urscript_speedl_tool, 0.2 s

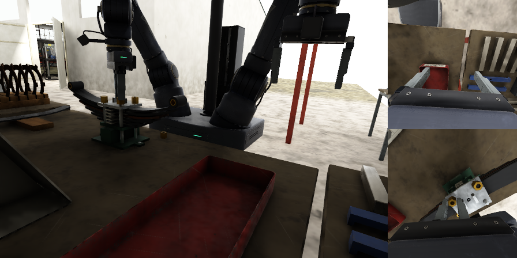R -209 103 676, 0 100 0, -49 0 87, 22. L 231 24 489, 0 100 0, 85 0 -53, 110. Base. Camera 258, 1 28 96, 100 -5 0

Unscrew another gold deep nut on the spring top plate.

speedl(in_tool([0.000, 0.000, 0.000, 0.00, 0.00, 0.00]), a=5) # right
rq_move(178) # right
speedl(in_tool([0.000, 0.000, 0.000, 0.00, 0.00, 0.00]), a=5) # left
rq_move(0) # left
set_base([0.000, 0.000, 0.00])
